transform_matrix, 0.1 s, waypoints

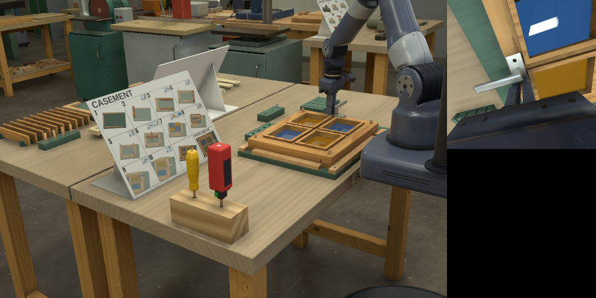R 418 -179 82, 4 0 -100, 1 100 0, 8. Base. Camera -336 1410 642, 57 -73 -38, -80 -60 -4
matrix: -0.999 0.007 0.035 0.418 0.007 1.000 0.000 -0.179 -0.035 0.000 -0.999 0.082; gripper: 0.008
base: 0.000 0.000 0.000

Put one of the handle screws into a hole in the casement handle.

matrix: -0.999 0.007 0.035 0.418 0.007 1.000 0.001 -0.179 -0.035 0.001 -0.999 0.082; gripper: 0.017
